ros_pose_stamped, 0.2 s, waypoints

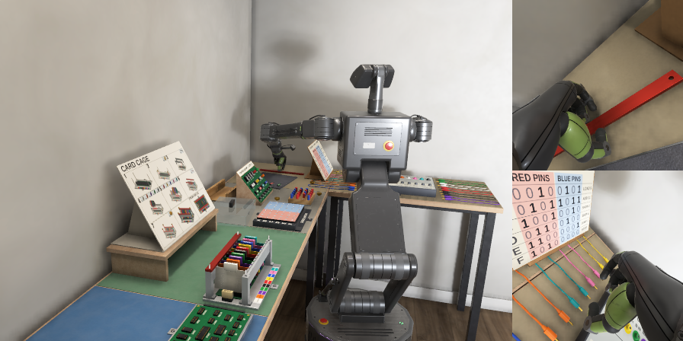R 422 -3 133, 0 1 -100, 100 0 0, 26, tips 16 19 106, 16 75 107, 6 44 75, -10 41 66, -21 39 60. L 611 375 10, 1 0 -100, -95 32 -1, 18, tips 17 -24 107, 17 -70 108, 6 -43 74, -10 -40 66, -21 -39 60. Base. Camera -1961 508 702, 97 1 -26, 1 -100 2
right_pose: {position: {x: 0.4224, y: -0.0033, z: 0.1332}, orientation: {x: -0.709, y: -0.705, z: -0.002, w: 0.005}}
right_gripper: {position: 0.0256}
right_thumb: {thumb_x: 0.0160, thumb_y: 0.0187, thumb_z: 0.1064}
right_index: {index_x: 0.0164, index_y: 0.0750, index_z: 0.1071}
right_middle: {middle_x: 0.0065, middle_y: 0.0435, middle_z: 0.0746}
right_ring: {ring_x: -0.0097, ring_y: 0.0406, ring_z: 0.0659}
right_little: {little_x: -0.0214, little_y: 0.0391, little_z: 0.0595}
left_pose: {position: {x: 0.6111, y: 0.3749, z: 0.0103}, orientation: {x: -0.583, y: 0.812, z: -0.001, w: 0.005}}
left_gripper: {position: 0.0182}
left_thumb: {thumb_x: 0.0169, thumb_y: -0.0237, thumb_z: 0.1067}
left_index: {index_x: 0.0170, index_y: -0.0705, index_z: 0.1083}
left_middle: {middle_x: 0.0062, middle_y: -0.0433, middle_z: 0.0739}
left_ring: {ring_x: -0.0100, ring_y: -0.0403, ring_z: 0.0658}
left_little: {little_x: -0.0213, little_y: -0.0389, little_z: 0.0596}
base: {forward: 0.0000, left: 0.0000, turn_left: 0.000}

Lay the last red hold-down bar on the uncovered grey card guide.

right_pose: {position: {x: 0.4229, y: -0.0041, z: 0.1340}, orientation: {x: -0.709, y: -0.705, z: -0.003, w: 0.001}}
right_gripper: {position: 0.0258}
right_thumb: {thumb_x: 0.0160, thumb_y: 0.0185, thumb_z: 0.1064}
right_index: {index_x: 0.0164, index_y: 0.0751, index_z: 0.1072}
right_middle: {middle_x: 0.0065, middle_y: 0.0435, middle_z: 0.0738}
right_ring: {ring_x: -0.0098, ring_y: 0.0399, ring_z: 0.0659}
right_little: {little_x: -0.0211, little_y: 0.0391, little_z: 0.0603}
left_pose: {position: {x: 0.6111, y: 0.3749, z: -0.0037}, orientation: {x: -0.583, y: 0.812, z: 0.000, w: 0.005}}
left_gripper: {position: 0.0184}
left_thumb: {thumb_x: 0.0177, thumb_y: -0.0237, thumb_z: 0.1067}
left_index: {index_x: 0.0170, index_y: -0.0705, index_z: 0.1082}
left_middle: {middle_x: 0.0062, middle_y: -0.0433, middle_z: 0.0732}
left_ring: {ring_x: -0.0100, ring_y: -0.0404, ring_z: 0.0658}
left_little: {little_x: -0.0209, little_y: -0.0386, little_z: 0.0600}
base: {forward: 0.0000, left: -0.0001, turn_left: 0.000}
